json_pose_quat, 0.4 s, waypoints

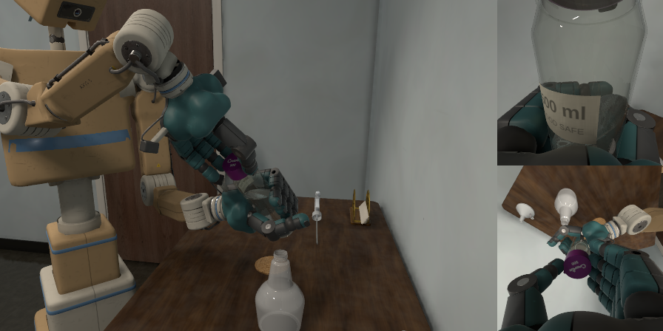R 620 203 383, -11 62 -78, -99 -14 3, 46, tips 0 -44 180, 43 28 184, 14 28 184, -14 28 184, -43 27 184. L 665 339 287, 83 49 27, 54 -61 -58, 0, tips 0 54 182, 43 32 138, 14 32 138, -14 32 138, -43 32 138. Camera 1205 -149 547, -81 54 -25, 56 83 -1
{"right": {"position": [0.620, 0.203, 0.383], "rotation": [0.209, -0.709, 0.622, 0.259], "gripper": 0.046, "thumb": [0.000, -0.044, 0.180], "index": [0.043, 0.028, 0.184], "middle": [0.014, 0.028, 0.184], "ring": [-0.014, 0.028, 0.184], "little": [-0.043, 0.027, 0.184]}, "left": {"position": [0.665, 0.339, 0.287], "rotation": [0.440, -0.605, 0.033, -0.662], "gripper": 0.000, "thumb": [0.000, 0.054, 0.182], "index": [0.043, 0.032, 0.138], "middle": [0.014, 0.032, 0.138], "ring": [-0.014, 0.032, 0.138], "little": [-0.043, 0.032, 0.138]}}

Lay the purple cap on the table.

{"right": {"position": [0.621, 0.200, 0.385], "rotation": [0.209, -0.705, 0.626, 0.258], "gripper": 0.032, "thumb": [0.000, -0.024, 0.175], "index": [0.043, 0.017, 0.181], "middle": [0.014, 0.017, 0.181], "ring": [-0.014, 0.017, 0.181], "little": [-0.043, 0.017, 0.181]}, "left": {"position": [0.664, 0.339, 0.288], "rotation": [0.432, -0.607, 0.033, -0.666], "thumb": [0.000, 0.053, 0.182], "index": [0.043, 0.034, 0.136], "middle": [0.014, 0.034, 0.136], "ring": [-0.014, 0.034, 0.136], "little": [-0.043, 0.033, 0.137]}}
